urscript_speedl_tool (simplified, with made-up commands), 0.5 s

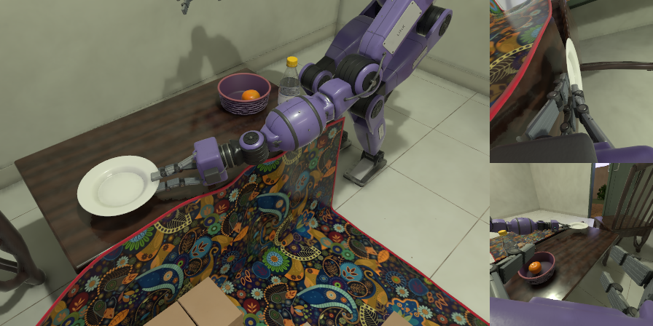R -150 476 1306, -14 26 -96, -95 25 20, 128. L -211 679 680, -95 22 -21, -21 -98 -6, 2. Camera 745, 0 68 73, 100 0 0

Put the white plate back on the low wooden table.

right: speedl(in_tool([0.000, 0.000, -0.001, 0.00, 0.00, 0.00]), a=5)
right: rq_move(0)
left: speedl(in_tool([0.005, -0.063, 0.022, 0.32, -0.01, 0.01]), a=5)
left: rq_move(254)
